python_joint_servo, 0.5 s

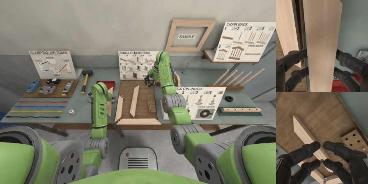R joints -4 31 37 40 142 142 -97, 628 -92 182, -5 28 -96, -63 -75 -19, 4, tips 19 -10 146, 18 10 146, -18 10 146, -18 -11 146. L joints 5 -17 47 88 133 126 42, 503 247 110, 27 7 -96, -5 100 6, 37, tips 19 25 146, 18 -27 146, -18 -27 146, -18 26 146. Torso joints 766. Base. Head 0 54. Camera 108 1 783, 58 0 -81, 0 -100 0
right.servo_j([-0.063, 0.548, 0.649, 0.703, 2.484, 2.471, -1.694])
right.gripper.move(0.004)
right.move_thumb(0.019, -0.010, 0.146)
right.move_index(0.018, 0.010, 0.146)
right.move_middle(-0.018, 0.010, 0.146)
right.move_ring(-0.018, -0.011, 0.146)
left.servo_j([0.086, -0.300, 0.817, 1.534, 2.315, 2.201, 0.736])
left.gripper.move(0.037)
left.move_thumb(0.019, 0.025, 0.146)
left.move_index(0.018, -0.027, 0.146)
left.move_middle(-0.018, -0.027, 0.146)
left.move_ring(-0.018, 0.026, 0.146)
torso.move(0.766)
base.move(0.000, 0.000, 0.000)
head.move(0.001, 0.943)

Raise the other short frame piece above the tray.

right.servo_j([-0.063, 0.548, 0.647, 0.703, 2.485, 2.469, -1.693])
right.move_middle(-0.018, 0.006, 0.145)
right.move_ring(-0.018, -0.007, 0.145)
left.servo_j([-0.229, -0.472, 0.676, 1.825, 2.297, 1.690, 0.876])
left.gripper.move(0.022)
left.move_thumb(0.019, -0.011, 0.128)
left.move_index(0.018, 0.022, 0.118)
left.move_middle(-0.018, 0.023, 0.117)
left.move_ring(-0.018, -0.022, 0.118)
head.move(0.002, 0.943)
